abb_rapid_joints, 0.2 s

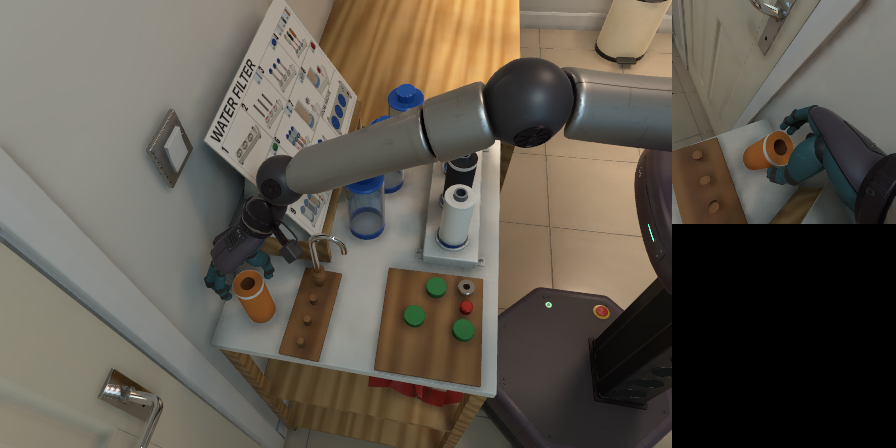R joints -16 75 -14 40 45 36 -49, 790 206 128, 0 0 -100, 82 57 0, 64, tips 15 8 125, 24 87 126, 6 87 126, -9 40 66, -21 39 59. Torso joints 799. Base. Camera 484 546 868, 19 -54 -82, -98 -20 -9
MoveAbsJ [-15.8,75.4,-13.7,40.4,45.1,35.5,-49.2], vmax, fine, tool0;
g_MoveTo 64.0;
Set_thumb [15.0,8.0,124.6];
Set_index [23.8,87.4,125.7];
Set_middle [5.9,86.6,125.5];
Set_ring [-9.5,40.4,65.6];
Set_little [-20.9,39.0,59.4];
Set_torso [798.7];
Set_base [0.0,0.0,0.0];

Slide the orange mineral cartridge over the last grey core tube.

MoveAbsJ [-15.8,76.7,-13.3,40.2,45.2,34.3,-49.2], vmax, fine, tool0;
g_MoveTo 53.7;
Set_thumb [15.0,11.0,124.6];
Set_index [23.8,83.0,125.7];
Set_middle [5.9,81.6,125.5];
Set_ring [-10.5,40.4,65.7];
Set_little [-20.9,39.0,60.4];
Set_base [-0.1,-0.1,0.0];
